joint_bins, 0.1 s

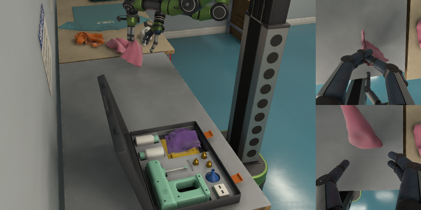R joints 30 -12 106 43 -99 48, 436 -303 132, 44 0 -90, 13 -99 6, 91, tips 0 -55 145, 12 53 147, -12 54 147. L joints -43 43 45 34 -67 109, 543 -269 195, 9 1 -100, -25 -97 -4, 0, tips 0 -1 142, 12 2 146, -12 -12 145. Torso joints 782. Base. Camera 757 1422 884, -18 -81 -56, -98 21 0

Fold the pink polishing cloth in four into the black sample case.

127 129 126 128 129 128 185 128 128 128 128 128 128 128 128 128 128 128 128 128 128 128 0 128 128 128 128 128 128 128 128 128 128 128 128 128
